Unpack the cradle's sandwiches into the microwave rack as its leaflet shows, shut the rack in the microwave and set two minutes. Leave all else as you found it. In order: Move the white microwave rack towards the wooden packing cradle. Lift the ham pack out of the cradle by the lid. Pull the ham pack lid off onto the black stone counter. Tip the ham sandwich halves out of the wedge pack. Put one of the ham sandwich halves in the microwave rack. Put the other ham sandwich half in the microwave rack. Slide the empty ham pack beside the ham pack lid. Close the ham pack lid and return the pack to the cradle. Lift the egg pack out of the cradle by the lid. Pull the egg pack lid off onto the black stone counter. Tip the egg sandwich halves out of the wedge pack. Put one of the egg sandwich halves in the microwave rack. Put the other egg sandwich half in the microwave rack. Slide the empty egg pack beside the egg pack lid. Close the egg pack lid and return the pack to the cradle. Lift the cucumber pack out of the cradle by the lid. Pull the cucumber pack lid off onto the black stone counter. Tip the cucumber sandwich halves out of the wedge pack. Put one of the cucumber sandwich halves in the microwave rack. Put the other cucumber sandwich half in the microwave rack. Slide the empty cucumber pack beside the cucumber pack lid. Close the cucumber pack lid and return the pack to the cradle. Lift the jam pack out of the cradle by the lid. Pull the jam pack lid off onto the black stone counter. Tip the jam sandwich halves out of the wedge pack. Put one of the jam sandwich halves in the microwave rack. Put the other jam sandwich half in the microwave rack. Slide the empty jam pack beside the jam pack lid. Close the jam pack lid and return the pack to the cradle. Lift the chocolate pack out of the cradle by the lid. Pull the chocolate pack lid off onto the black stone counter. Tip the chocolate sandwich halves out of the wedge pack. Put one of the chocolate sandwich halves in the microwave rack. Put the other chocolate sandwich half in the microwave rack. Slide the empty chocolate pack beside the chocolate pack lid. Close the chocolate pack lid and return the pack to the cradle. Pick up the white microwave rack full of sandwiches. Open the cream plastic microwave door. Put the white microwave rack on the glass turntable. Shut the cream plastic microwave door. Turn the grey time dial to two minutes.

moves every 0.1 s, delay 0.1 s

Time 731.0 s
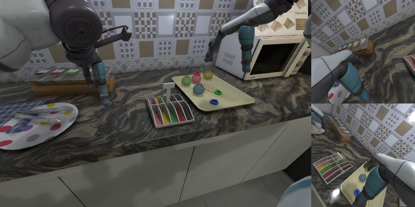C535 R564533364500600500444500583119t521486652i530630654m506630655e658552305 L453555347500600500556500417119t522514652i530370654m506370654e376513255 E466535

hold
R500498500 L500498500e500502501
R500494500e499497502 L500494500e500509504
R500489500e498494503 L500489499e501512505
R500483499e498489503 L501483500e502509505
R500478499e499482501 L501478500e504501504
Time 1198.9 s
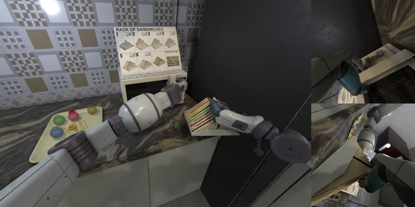C532 R567570367496490599401487495000t522548652i525569654m509556578e672556232 L530581445468508594405500468043t522474653i530412655m506408654e432592320 E499532

Lt499496500i500501500
Lt500496500m500504501
Lt500496500m500504501
Lt500501500m500505500
Lt500500499i500502500m499500500
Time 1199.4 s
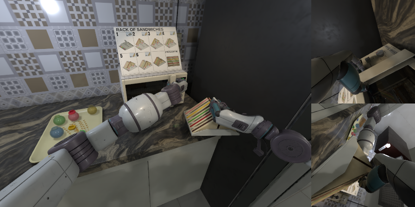C532 R567570367496490599401487495000t522548652i525569654m509556578e672556232 L530581445468508594405500468037t521469653i530412655m506412654e432592320 E499532

Lt501486497i500511498m500504499
Lt503471492i500519495m500509498
Rt508534485i507465481 Lt504463487i500526492m500513496
hold
L496500501t504464487m500513496
L497500498500500500500i499526492
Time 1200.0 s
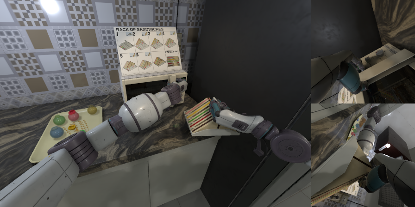C532 R567570367496491599401487495000t522548653i525569654m509556578e672556232 L530581445468509594405500468032t522466653i530414655m506414653e432592320 E499532

L498500494500501500500t504465487
L499500490500501500500e491499499
L500499487500502500500e490500499
L501499485500502500500e490502497
L501499480500503500500
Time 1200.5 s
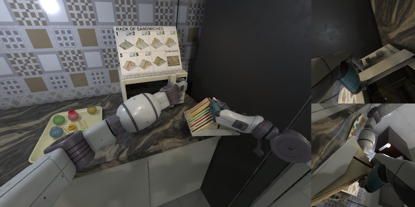C532 R567570367496491599401487495000t522548653i525569654m509556578e672556231 L530581443471508595404500471032t521465652i530413655m505412654e429591319 E499532

L502499471500507500500
L501499463500510500500
L498499456500514500500t504465487i500526492m501513496
L496499453500516500500
L493499450500517500500
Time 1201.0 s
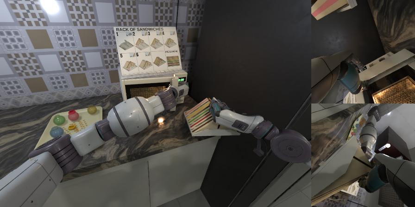C532 R567570367496491599401487494000t522548653i525569654m509556578e672556232 L532581430486508599401500486032t521466653i530413655m506413654e417593317 E499532

L490499449500517500500e448485485
L487499450500517500500
L484499451500518500500
L481499452500518500500
L479499453499518500500
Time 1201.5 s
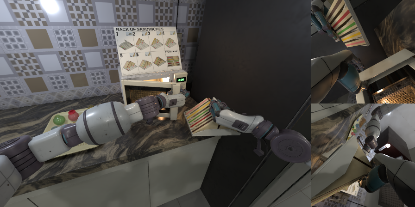C532 R567570367496491599401487494000t522548653i525569654m509556578e672556232 L529581404518508598402500518032t522466653i531414655m506413654e391585309 E499532

L476499454499517501500
L473499456500517501500
L470499458500518500500
L468499459500518500500
L466498462499518501500
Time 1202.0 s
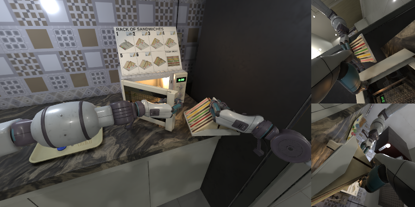C532 R567570367496491599401487494000t522548653i525569654m509556578e672556232 L518581381548508587412500548032t522466653i531414655m506413654e367564298 E499532

L464498464499518501500
L461498466499518501500
L459498468500518500500
L458498471500518500500m500511497
L457498474500518501500
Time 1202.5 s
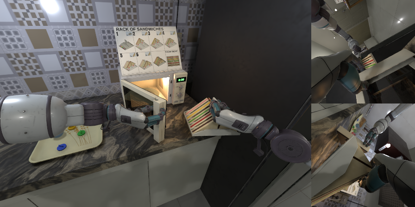C532 R567570367496491599401487494000t522548653i525569654m509556578e672556232 L500580363573508567432500574032t522467653i531414655m506414654e353541285 E499532

L455498477500518501500
L456498479500517501500t503463486i498524492e491491485
L463498484500514500500e493492488
L473498488500511500500e496496493
L484498492499507500500
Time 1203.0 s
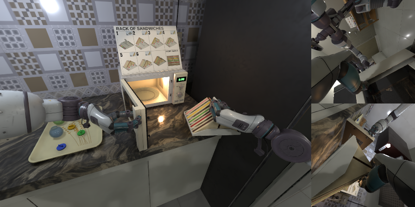C532 R567569367496491599401487494000t523548653i525569654m509556578e672556231 L479580351590508542458500591032t522467653i530415655m506414654e347535275 E499532

L493498494
L498497495
L500498495500500500500
hold
hold
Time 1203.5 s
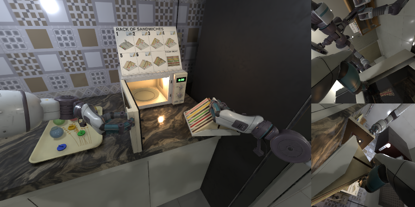C532 R568570367496491599401487495000t523548653i525569654m509556578e672556231 L474581350593509536464500593032t522468653i529415654m506415654e347535274 E499532

R493500507500499500500
R486502516500497500500
R478505524500496500500 L501498496
R473506528500495499500
R469507529500495499500
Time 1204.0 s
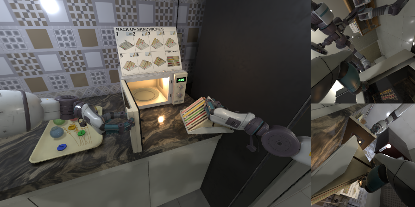C532 R562572373492491599401487491000t523548653i525569654m509556578e670564238 L474581350593509536464500593032t522468653i529416654m506415654e347535275 E499532

R467506528501495500500
R465506525501496500500e478532537
R464505523500496500500e477527536 Li500522493m500508498
R462506520499496499500e476523536
R462506518500497499500e477515535
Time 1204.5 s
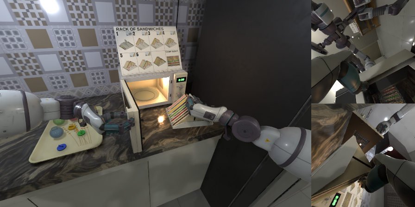C532 R545576388484490598402488483000t523548653i525569654m509556578e659582257 L474581350593509536464500593032t522468653i530416654m506415654e347535274 E499532

R460506516500497500500e479503537
R460505515500497500500
R459505515500497500500
R459506514500497499500
R459506514
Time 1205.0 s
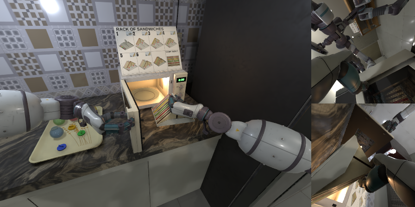C532 R524580398479490597403489478000t523548653i525569654m509556578e647586276 L474581350593509536464500593032t522468653i530416654m506415654e347535275 E499532

R462505514500498500500
R468503512500498500500
R477503508e483502518
R487499504500499500500e491497511
R493500501
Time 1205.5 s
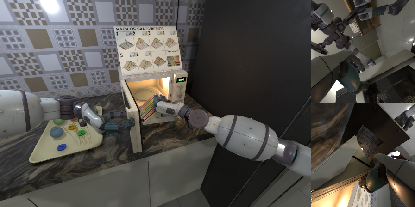C532 R506583405476490597404490475000t523548653i525569654m509556578e636587290 L474580350593509536464500593032t522468653i530416654m506415654e347535274 E499532

hold
hold
hold
hold
hold
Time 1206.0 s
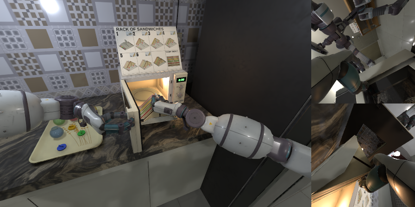C532 R504584406475491596404489474000t523548653i525569654m509556578e634587292 L474581350593509536464500593032t522468653i530416654m506415654e347535275 E499532

hold
hold
R500496497
hold
hold
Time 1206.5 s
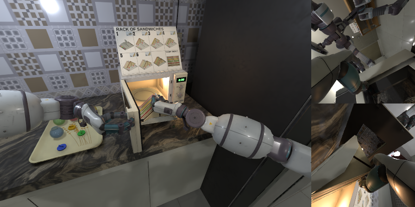C532 R504583406475491596404489474000t523548653i525569654m509556578e634587292 L474581350593509536464500593032t522468653i530416654m506415654e347535275 E499532

hold
hold
R498497508
R495497518500499499500
R491497528
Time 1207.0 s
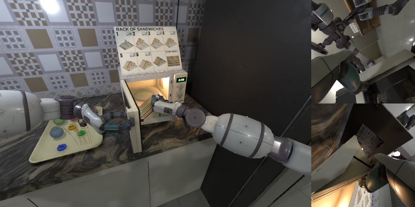C532 R504583407475491596404489474000t523548653i525569654m509556578e634587292 L474581350593509536464500593032t522468653i530416654m506415654e347535275 E499532

R491497533
R489498536
R488498537 Lt504461485
R487498537
R487497537
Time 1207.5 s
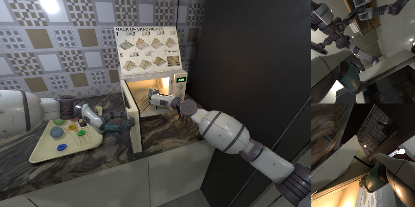C532 R499583424473492596404490473000t523548653i525569654m509556578e614607296 L474581350593509536464500593032t522468653i530416654m506415654e347535275 E499532

R486498537e454512517
R486497537e454507518
R485498538e456500520
R486496538e458493521
R486496537e458490520
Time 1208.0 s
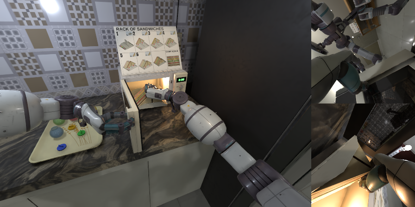C532 R492583444473491596404490473000t523548653i525569654m509556578e590612305 L474580350593509536464500593032t522468653i530416654m506415654e347535274 E499532

R486496536e459486520
R487496533e462483519
R488496531t508533485i507464480e465481517
R490495528e467479516
R490496526500501500500e469478515
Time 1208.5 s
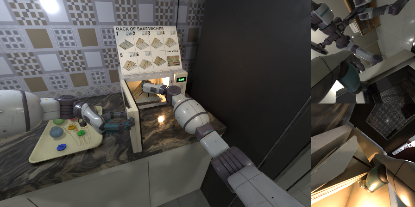C532 R485583463474491596404490473000t523548653i525569654m509556578e569606315 L474580350593509536464500593032t522468653i530416654m506415654e347535274 E499532

R491496523e471477514
R492498519
R496501511
R499503503
R500504499
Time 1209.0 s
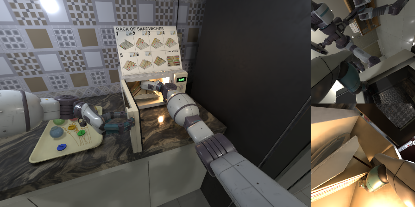C532 R481584474474491596404490473000t523548653i525569654m509556578e555596321 L474580350593509536464500593032t522468653i530416654m506415654e347535274 E499532

R501503498
hold
Lt503461485i499521494m500508498
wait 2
R501501498t505518494i504481492
Rt501500500i500499500
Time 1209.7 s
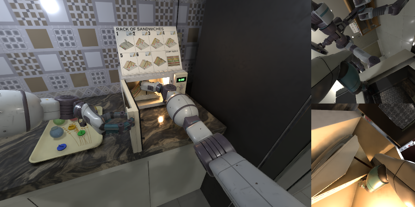C532 R481586474474491596404490473000t522548653i525569654m509556578e554596321 L474580350593509536464500593032t521468653i530415654m506415654e347535275 E499532

Rt500499500i499500500
Ri499500500
Rt501500499i500500499
Rt501499499i500500499
R500499499t500495500i499504499m500500501
Rt500490500i499509499m500500502
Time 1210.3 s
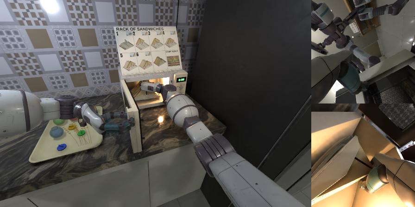C532 R481586474474491596404490474000t522545653i524572655m509556578e554597321 L474580350593509536464500593032t521468653i530415655m506415654e347535275 E499532

Rt499488501i498513500m500499509
Rt500488500i498513500m500499506
Rt500491501i499509501m499499509
Rt500494500m499500507
Rm500500503
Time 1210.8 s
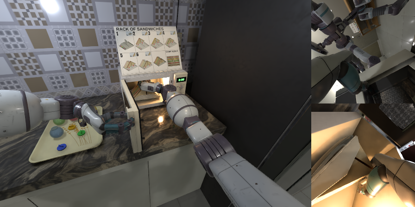C532 R481586474474491596404490474020t521530653i522587654m509554586e554596321 L474580350593509536464500593032t521468653i530415655m506415654e347535275 E499532

Rm500500503
R502498494i500499500m500500502
R506499485
R510500475
R512500467
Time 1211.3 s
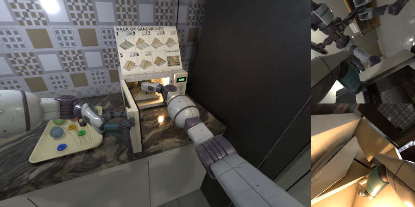C532 R482586472475491596404490474023t521528653i522588655m508554592e557599320 L474580350593509536464500593032t521468653i530415655m506415654e347535275 E499532

R514499460
R517500451
R519500446
R520500443
R520499443
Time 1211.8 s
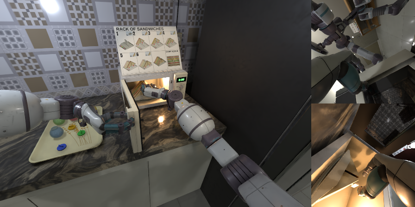C532 R489587451475492597404490474023t521528653i522588655m508554592e582612308 L474580350593509536464500593032t521468653i530415655m506415654e347535275 E499532

R520499444
R520499445
R522499445502500499500
R525499451503501498500
R527497462505503497500
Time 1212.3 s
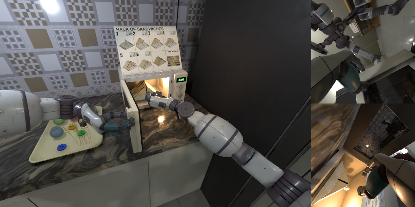C532 R500588423475491597404490475023t521528653i522588655m508554592e614610294 L474580350593509536464500593032t521468653i530415655m506415654e347535275 E499532

R528497471505504496500
R535496475507506494500
R544497477509509491500
R551498478511511490500 Lt503460484m500507498
R554497479512511490500
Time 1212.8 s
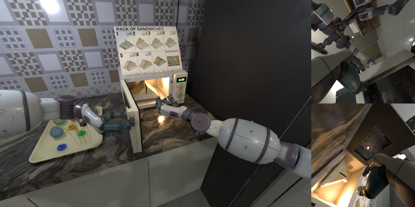C532 R517588407484483597401502484023t521528653i522588655m508554592e640586286 L474580350593509536464500593032t521468653i530415655m506415654e347535275 E499532

R553499479512511490500e530482468
R553497480512512490500e528481468
R553497480512512490500e525484467
R553498480512512490500e523487466
R553499480512512490500
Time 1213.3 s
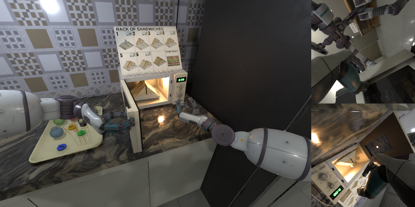C532 R545586397499464593402521507023t521528653i522588655m508554592e655576270 L474581350593509536464500593032t521467653i530415655m505414654e347535275 E499532

R552498480512513490500
R550498479513513490500
R546499479513513490500
R541500480513513490500
R536501480512513490500e508493483
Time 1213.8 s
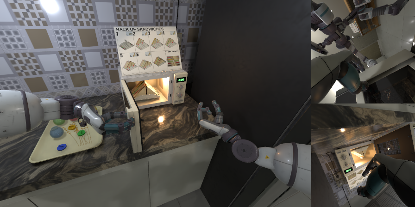C532 R571585386510445583412534533023t521528653i522588655m508554592e664571253 L474581350593509536464500593032t521468653i530415655m505414654e347535275 E499532

R532501480512512490500e506494486
R531501480513513490500e505496488
R531501480513513490500
R531501480513513490500
R531501481513513490500
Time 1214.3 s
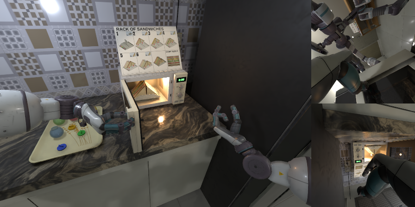C532 R589585376514427566429539558023t521528653i522588655m508554592e668567245 L474580350593509536464500593032t521467653i530415655m505414654e347535275 E499532

R531502481513513490500
R531502481513513490500
R531501480512512490500
R527501483511511491500
R521500487509508493500
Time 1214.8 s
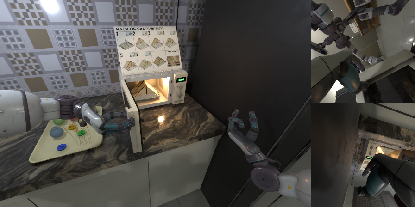C532 R604585365511412546451536580023t521528653i522588655m508554592e669567240 L474580350593509536464500593032t521467653i530415655m505414654e347535275 E499532

R513500491506505496500
R508499495503503498500
R503499497
R501499498501501500500
hold
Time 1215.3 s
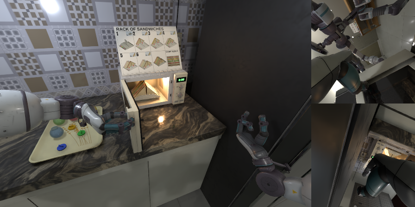C532 R611585361508408538461532586023t521528653i522588655m508554592e669567238 L474580350593509536464500593032t521467653i530415655m505414654e347535275 E499532

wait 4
R500500499
hold
hold
hold
R495499497 L512498500500495500500
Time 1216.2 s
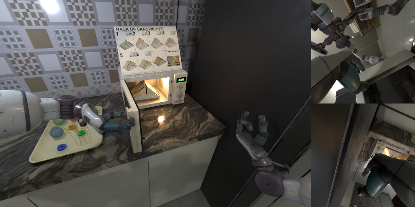C532 R611585361508407537461531587023t521528653i522588655m508554592e669567239 L474580350593509536464500593032t521467653i530415655m505414654e347535275 E499532

R488499495 L524498504500491500500
R484500495 L536499510500486500500e505500508
R483500495 L542499515500483500500
R483500496 L545499519500481500500
R483500496 L544499521500481500500
